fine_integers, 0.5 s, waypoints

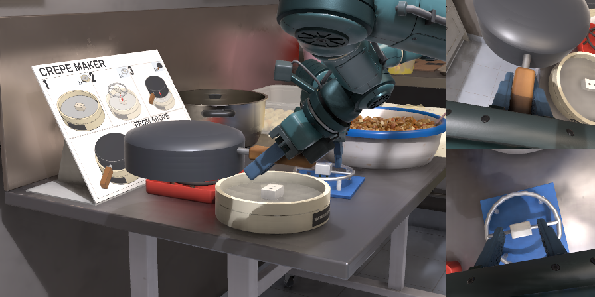R 451 -350 820, -2 -46 -89, -100 5 -1, 51. L 459 94 913, 74 -10 -67, -14 -99 0, 24. Base. Camera 179 1005 1171, 34 -91 -23, -94 -35 0
45058,-35028,81956,18945,-20038,4754,5114,45875,9361,91347,28145,-1993,12561,2383,0,0,0

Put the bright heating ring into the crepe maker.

45058,-35033,80921,18970,-20041,4762,1114,45860,9357,91501,28025,-1985,12810,0,-7,16,-1
